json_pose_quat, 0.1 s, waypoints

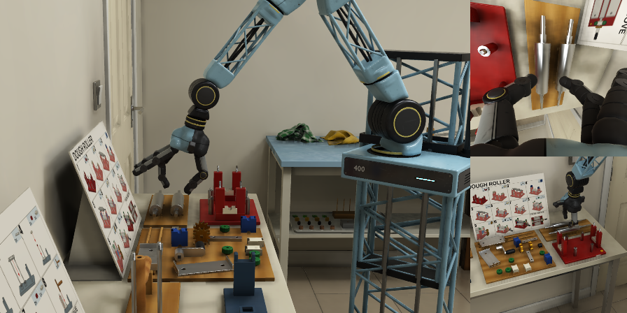R 557 -451 950, 18 -20 -96, 63 -73 27, 43, tips 0 -34 176, 30 123 158, 0 32 178, -30 124 157. Base. Camera 1805 712 1404, -78 -59 -21, -61 79 2
{"arm": {"position": [0.557, -0.451, 0.950], "rotation": [0.128, 0.928, 0.347, 0.047], "gripper": 0.043, "thumb": [0.000, -0.034, 0.176], "index": [0.030, 0.123, 0.158], "middle": [0.000, 0.032, 0.178], "ring": [-0.030, 0.124, 0.157]}, "base": [0.000, 0.000, 0.000]}

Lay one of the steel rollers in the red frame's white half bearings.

{"arm": {"position": [0.557, -0.451, 0.942], "rotation": [0.129, 0.928, 0.347, 0.048], "thumb": [0.000, -0.035, 0.176], "index": [0.030, 0.125, 0.157], "ring": [-0.030, 0.125, 0.157]}, "base": [-0.001, 0.000, 0.000]}
